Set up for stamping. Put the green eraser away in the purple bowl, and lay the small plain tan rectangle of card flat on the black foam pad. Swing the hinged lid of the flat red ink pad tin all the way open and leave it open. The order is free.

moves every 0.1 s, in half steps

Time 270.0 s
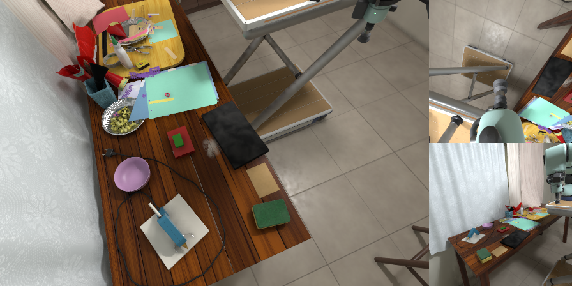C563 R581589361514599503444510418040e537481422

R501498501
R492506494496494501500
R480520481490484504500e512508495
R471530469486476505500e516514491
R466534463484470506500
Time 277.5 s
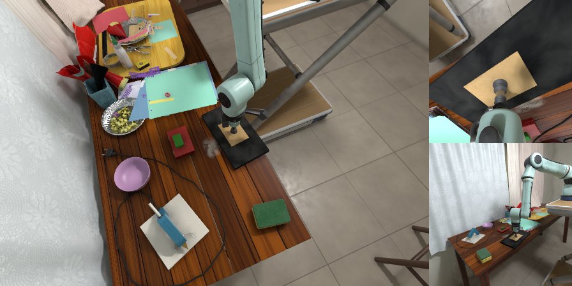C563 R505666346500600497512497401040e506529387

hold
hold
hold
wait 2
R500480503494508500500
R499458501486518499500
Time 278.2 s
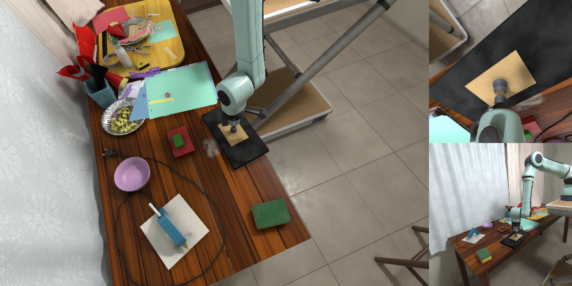C563 R505663346500600493507493400040e507528388

R494446500482524498500
R489442500482526498500
R477442499483526499500
R463448496483524499500
R438464492484522501500
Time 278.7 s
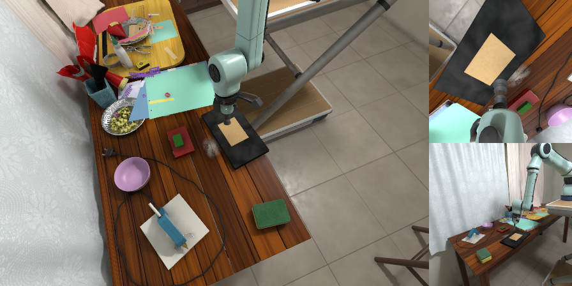C563 R498649345498597477484477404040e518515392

R417478490486520502500
R407490488487520504500
R404496488489520502500
R404498488493518501500e451514494
R404500488496518501500e438516498
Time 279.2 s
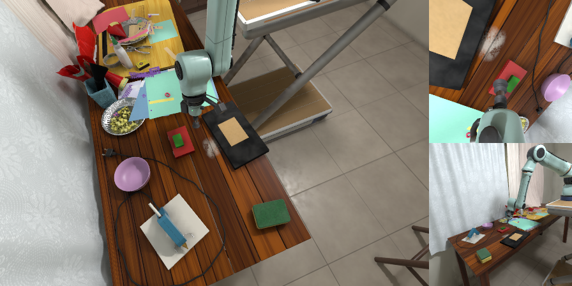C563 R472647342491595469467468411040e508517392

R414510490503516500500e418520500
R425520490509512497500
R451524494510506496500
R473524498510504496500
R490512498
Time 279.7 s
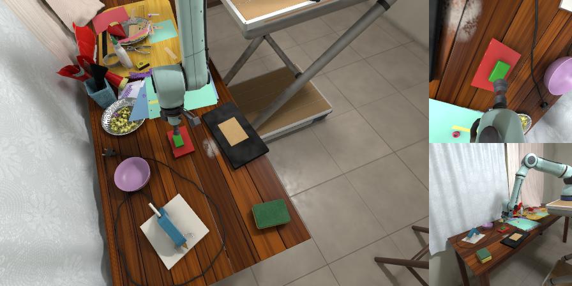C563 R457654339491597477459476412040e487523393

hold
hold
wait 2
R503496503
hold
hold
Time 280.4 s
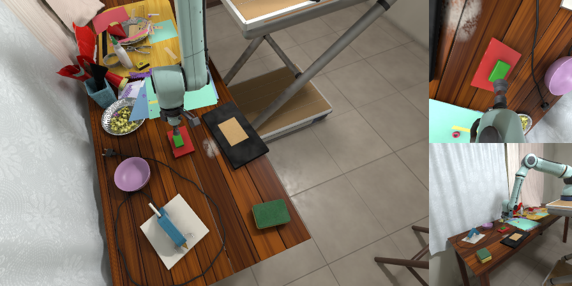C563 R457653339491597477459475412040e486524393

hold
R501510499507500499460e469512504
R500524497513500496500e447528508
R497532497516500494500e443540506
R500532497516500494500e450544505
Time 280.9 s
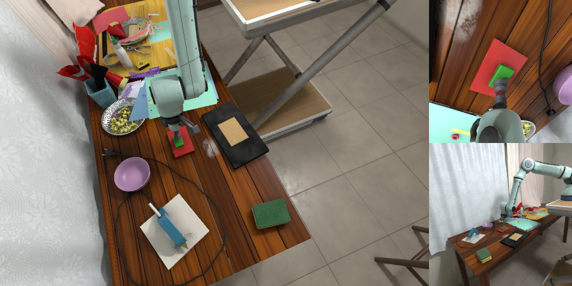C563 R457659338495599487458486410000e477529394

R500524497512500495500
R500514497507500496500
R500506500
R501498501
R501482501494500503500
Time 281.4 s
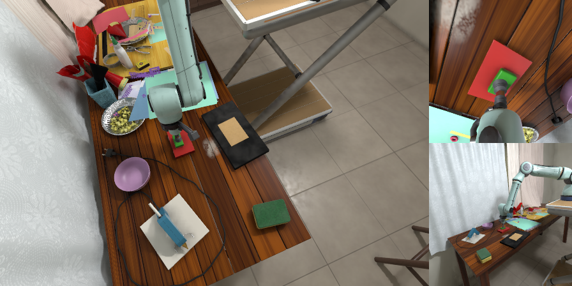C563 R457662338497600491458491410000e472535395

R499460499486500505500
R490440490477500508500
R478430482474500510500
R459444464478504509500
R440466447484508506500
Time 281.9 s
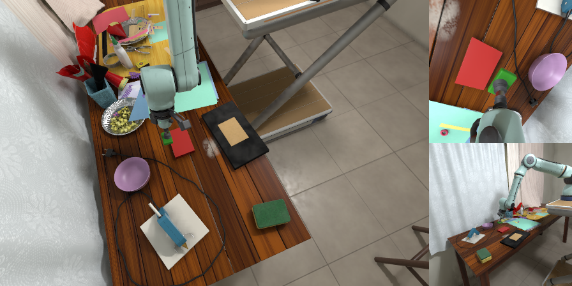C563 R449648332489596473457471414000e481523395

R430486439487508507500
R429494438488508505500
R427500436493506504500e443556506
R429502438496506501500e436566510
R440510447501506499500e442580511
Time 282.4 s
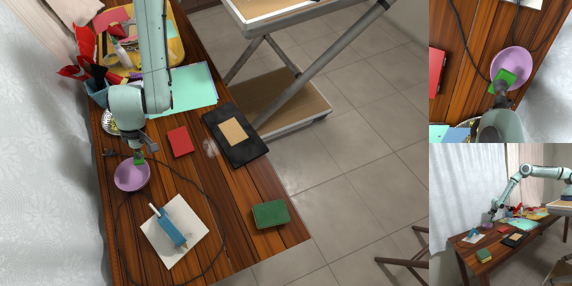C563 R430647314484593468453464419000e467537396

R454518456509504497500
R467524470513502493500
R481524485514500492500
R490514495510500496500
hold
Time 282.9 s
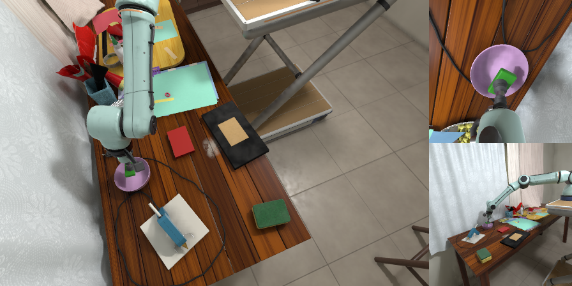C563 R423653309489597478450475417000e461559397

hold
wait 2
R500498500
R501508501
R501524501
R503538500
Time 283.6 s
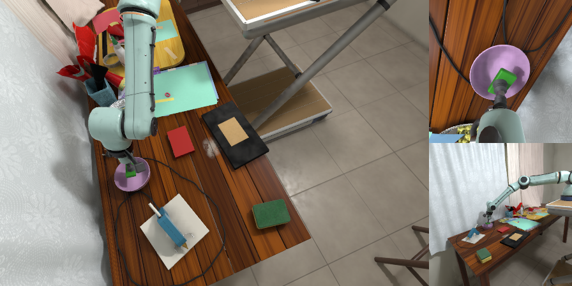C563 R423656309489597478450475417000e461562397

R503544500
R501538501
R501526501
R501514501500500500530
hold
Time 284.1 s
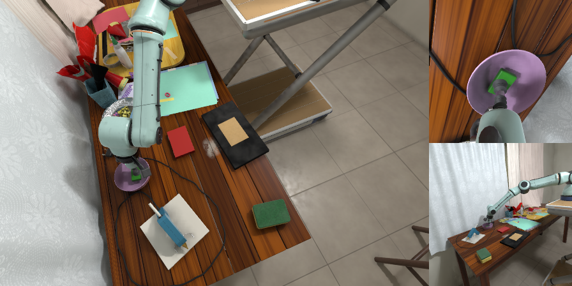C563 R423664309489597478450475417000e464571396

hold
hold
hold
hold
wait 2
R503474500493500504500
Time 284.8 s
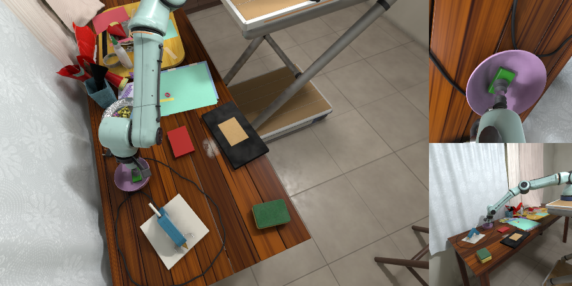C563 R423665309489597478450475417040e464571396

R507450505487500507500
R522434518484498506500
R543432534484498506500e524358500
R563450553493496504500
R578478567501492499500
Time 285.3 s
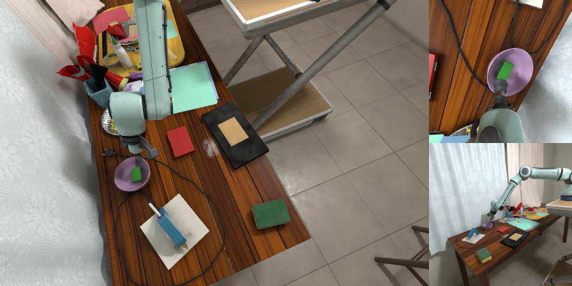C563 R432650315484593467454463419040e468538395

R582494568507492496500
R584498570514492495500
R585502568523490492500
R584512567529490490500e490476512
R571536557530492488500
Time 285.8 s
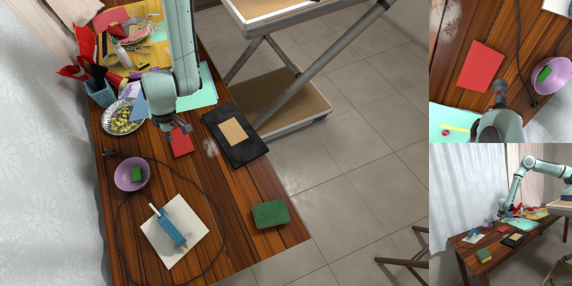C563 R455651334492598480459479411040e478525395

R555554542530494488500
R534556525526496490500
R518544513517498492500
R507528507510500496500
R501512501
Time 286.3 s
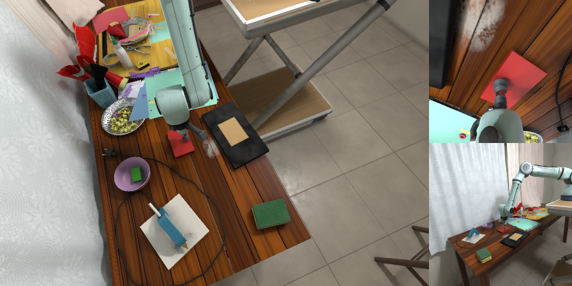C563 R463664340500600500461500408040e471536394

R501504501
hold
R501498501
hold
hold
R501496501500500500460
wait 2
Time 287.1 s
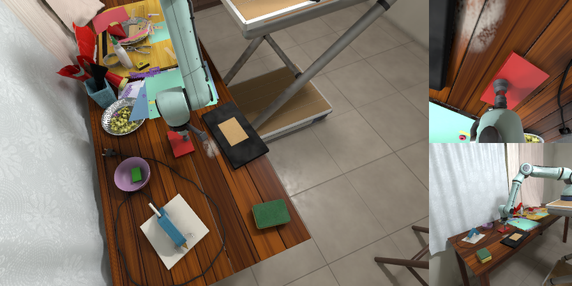C563 R463665340500600500461500408040e471537394

R501498501
hold
hold
hold
hold
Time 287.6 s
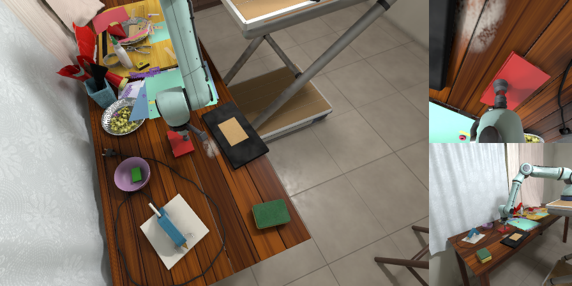C563 R463665340500600500461500408000e471537394

hold
hold
R499498501
hold
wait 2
R501496504505500487500
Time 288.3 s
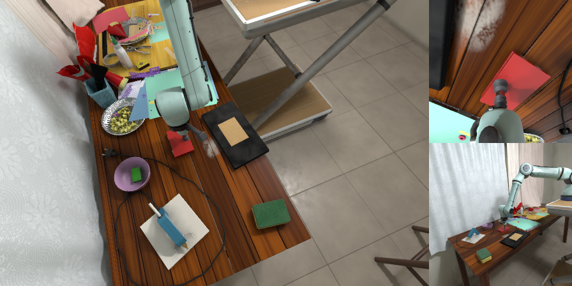C563 R463665340500600500461500408000e471537394

R503492509509500475500
R502486514512500469500
R505482517514500465500
R502480520514500462500e429542541
R502480520514500462500e438546539
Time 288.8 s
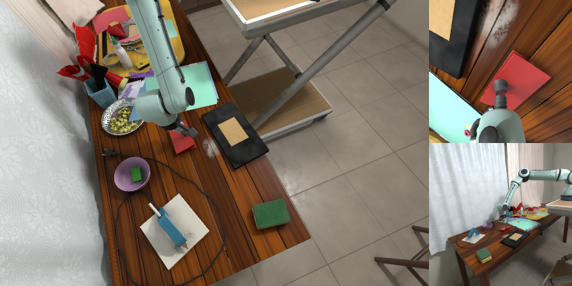C563 R464661344529595511464522409000e452545404

R499482514514500465500e454552529
R497486508513500467500
R497490506508500479500
hold
hold
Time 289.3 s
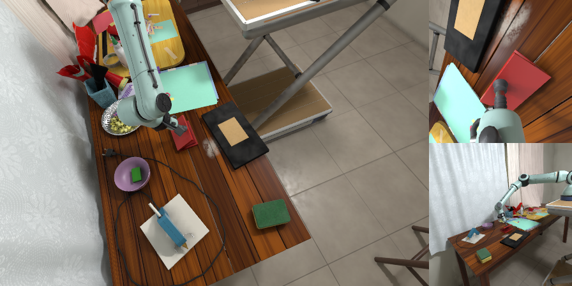C563 R463658346549585519471537412000e445555409

R503500500
hold
R501500501500500500530
hold
hold
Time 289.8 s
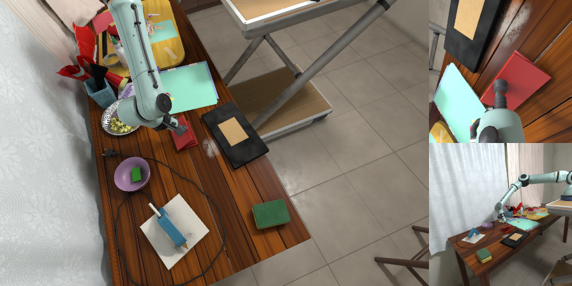C563 R463658346549585519471537412040e445555409

hold
hold
hold
R507490502495502507500
R514478503485504519500
R522474509479506528500
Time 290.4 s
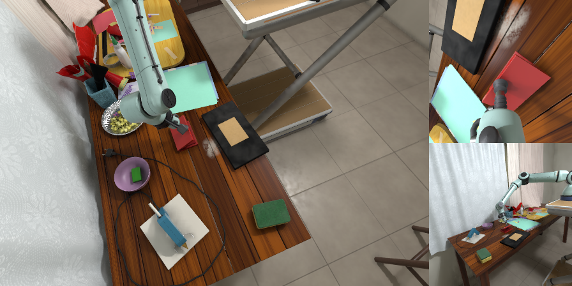C563 R464656346544589514467530411040e445548409

R535480517476506530500
R538498517476506530500
R533518515476506530500
R521530511478506529500
R507534505478508529500
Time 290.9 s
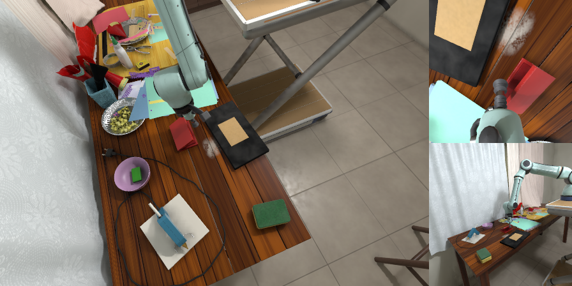C563 R472659350517598492458500409040e465527401

R493526498476508530500
R478506491475506532500
R472488488478506529500
R475474488482504525500
R478468491487502518500
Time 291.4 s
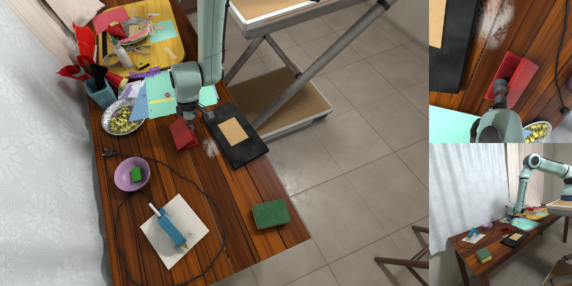C563 R467660348491596472456471415040e502526389

R479470492
R478472493
R476474492
R474478489
R471484489
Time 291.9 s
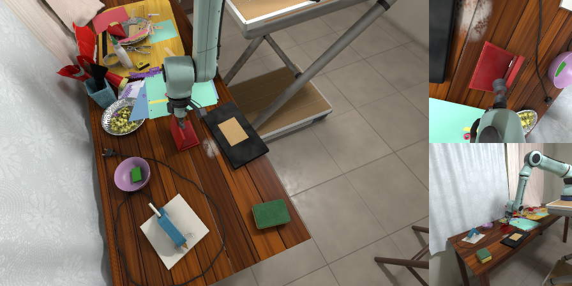C563 R460653345487594469457467416040e500522390

R469492490
R468498489
R465504486
R464512487
R464518487
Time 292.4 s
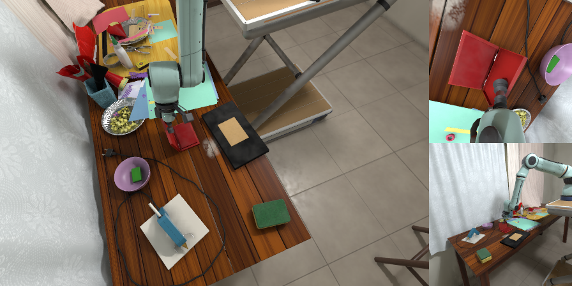C563 R451654341487594470457467416040e489525392

R465524486
R465530489
R468534489
R475536491
R483534494
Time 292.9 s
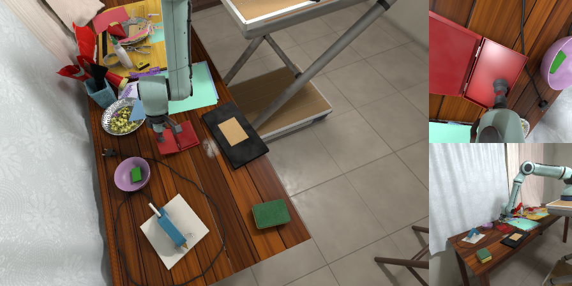C563 R441663337488595470457467416040e479535391

R492528497
R497522500
R500512503
R501502501
hold
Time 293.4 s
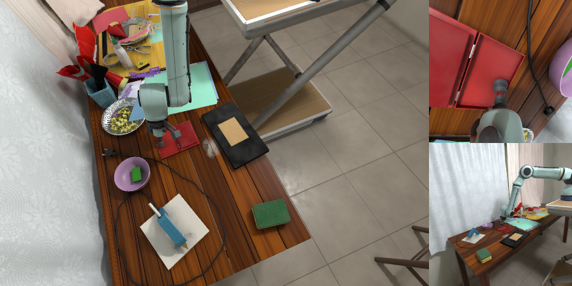C563 R440669337487594470457467416040e478541391

hold
R501478501499504501500
R503454503499506501500
R504434507500506500500
R505420512500508500500
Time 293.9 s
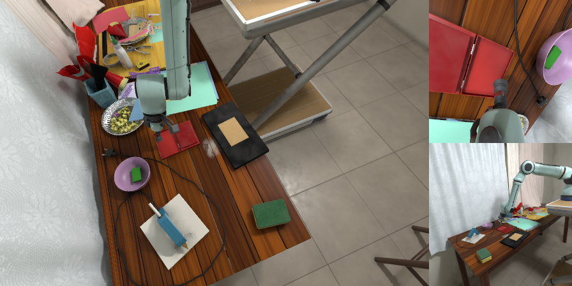C563 R440658338486594469454466418040e480533392

R506416516
R509420519
R508436517
R507456513
R504478507
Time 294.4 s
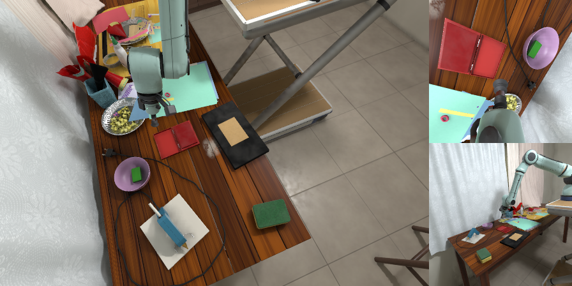C563 R442641341485594470452466419040e483516397

R503492503
hold
hold
hold
hold
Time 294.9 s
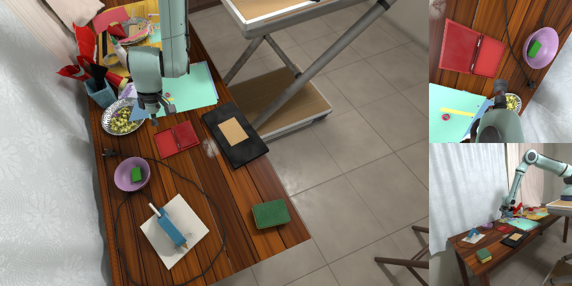C563 R442641341485594470452467419040e483515398

hold
hold
hold
